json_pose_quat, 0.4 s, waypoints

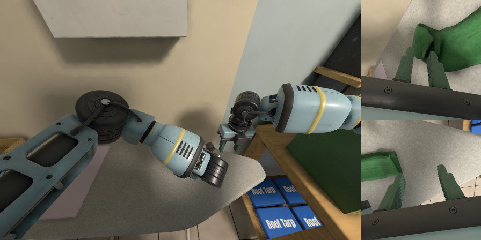R 470 -187 982, -1 0 -100, 11 -99 0, 52. L 454 23 936, 60 51 -62, -47 -40 -78, 22. Base. Head 2 40. Camera 161 2 1391, 76 2 -65, 3 -100 0
{"right": {"position": [0.470, -0.187, 0.982], "rotation": [0.000, 0.998, 0.057, -0.003], "gripper": 0.052}, "left": {"position": [0.454, 0.023, 0.936], "rotation": [0.396, -0.817, 0.377, -0.182], "gripper": 0.022}, "base": [0.000, 0.000, 0.000], "head": [0.031, 0.702]}

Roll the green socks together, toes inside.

{"right": {"position": [0.471, -0.186, 0.982], "rotation": [-0.003, 0.999, 0.054, 0.000]}, "left": {"position": [0.444, 0.042, 0.977], "rotation": [0.226, -0.886, 0.392, -0.100], "gripper": 0.040}, "base": [0.000, -0.001, -0.001]}
